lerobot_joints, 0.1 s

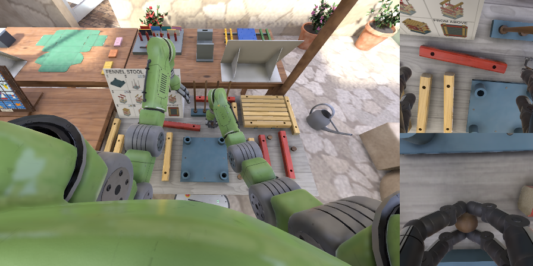R joints -26 22 24 43 146 108 70, 547 25 36, 0 0 -100, -19 98 0, 0, tips 19 -6 146, 18 7 146, -18 6 146, -18 -7 146. L joints 5 -7 84 37 117 151 -143, 527 237 244, 0 0 -100, 25 -97 0, 126, tips 18 74 147, 18 -74 147, -18 -74 147, -18 74 147. Torso joints 729. Base. Camera 95 14 815, 43 9 -90, 20 -98 0
{"right_j1.pos": -25.6, "right_j2.pos": 21.9, "right_j3.pos": 24.4, "right_j4.pos": 42.8, "right_j5.pos": 145.6, "right_j6.pos": 107.6, "right_j7.pos": 70.3, "right_grip.pos": 0, "right_thumb_x.pos": 18.9, "right_thumb_y.pos": -6.1, "right_thumb_z.pos": 145.9, "right_index_x.pos": 18.4, "right_index_y.pos": 6.9, "right_index_z.pos": 145.7, "right_middle_x.pos": -18.4, "right_middle_y.pos": 6.3, "right_middle_z.pos": 145.5, "right_ring_x.pos": -18.4, "right_ring_y.pos": -7.0, "right_ring_z.pos": 145.6, "left_j1.pos": 5.1, "left_j2.pos": -6.7, "left_j3.pos": 83.6, "left_j4.pos": 37.1, "left_j5.pos": 117.5, "left_j6.pos": 151.0, "left_j7.pos": -143.0, "left_grip.pos": 100, "left_thumb_x.pos": 18.4, "left_thumb_y.pos": 74.0, "left_thumb_z.pos": 146.6, "left_index_x.pos": 18.4, "left_index_y.pos": -74.1, "left_index_z.pos": 146.5, "left_middle_x.pos": -18.4, "left_middle_y.pos": -74.1, "left_middle_z.pos": 146.5, "left_ring_x.pos": -18.4, "left_ring_y.pos": 74.1, "left_ring_z.pos": 146.5, "t1.pos": 729.4, "forward.pos": 0.0, "left.pos": 0.0, "turn_left.pos": 0.0}

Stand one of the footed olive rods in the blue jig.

{"right_j1.pos": -23.0, "right_j2.pos": 24.0, "right_j3.pos": 23.9, "right_j4.pos": 41.1, "right_j5.pos": 145.6, "right_j6.pos": 107.7, "right_j7.pos": 67.6, "right_grip.pos": 0, "right_thumb_x.pos": 18.6, "right_thumb_y.pos": -2.5, "right_thumb_z.pos": 144.1, "right_index_x.pos": 18.4, "right_index_y.pos": 0.3, "right_index_z.pos": 143.0, "right_middle_x.pos": -18.4, "right_middle_y.pos": 0.8, "right_middle_z.pos": 143.2, "right_ring_x.pos": -18.4, "right_ring_y.pos": -1.3, "right_ring_z.pos": 143.3, "left_j1.pos": 5.1, "left_j2.pos": -6.5, "left_j3.pos": 83.5, "left_j4.pos": 37.0, "left_j5.pos": 117.5, "left_j6.pos": 150.9, "left_j7.pos": -142.9, "left_grip.pos": 100, "left_thumb_x.pos": 18.4, "left_thumb_y.pos": 74.0, "left_thumb_z.pos": 146.6, "left_index_x.pos": 18.4, "left_index_y.pos": -74.1, "left_index_z.pos": 146.5, "left_middle_x.pos": -18.4, "left_middle_y.pos": -74.1, "left_middle_z.pos": 146.5, "left_ring_x.pos": -18.4, "left_ring_y.pos": 74.1, "left_ring_z.pos": 146.5, "t1.pos": 729.4, "forward.pos": 0.0, "left.pos": 0.0, "turn_left.pos": 0.0}
